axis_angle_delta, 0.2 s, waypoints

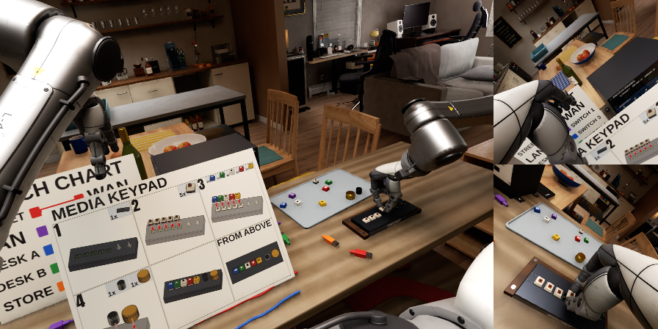R 484 -145 46, 0 0 -100, 100 3 0, 1, tips 16 38 134, 17 62 135, 7 48 68, -11 47 60. L 534 453 333, 0 0 -100, -100 0 0, 104, tips 9 10 133, 25 -112 135, 7 -113 135, -11 -113 131. Base. Camera -8 359 516, 86 -26 -43, -34 -93 -13

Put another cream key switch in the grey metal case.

right position: 0.0 0.0 -0.3; gripper: 0.1; thumb: 0.0 0.8 -0.2; index: 0.1 -0.7 -0.2; middle: 0.0 0.0 0.0; ring: 0.0 0.0 0.0
left position: 0.0 0.0 0.0
base: 0.0 0.0 0.0
